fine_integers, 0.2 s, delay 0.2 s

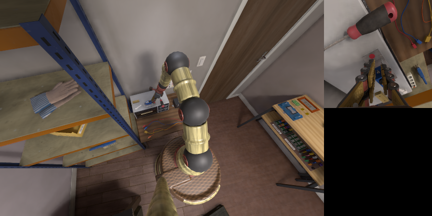R 651 71 49, 10 36 -93, -89 45 8, 13. Base. Camera 44 172 1003, 46 -15 -88, -30 -95 0
65099,7119,4889,-14715,24308,3709,1301,0,0,0

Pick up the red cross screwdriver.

64934,6351,8594,-15305,24007,3543,1299,-1,-2,0
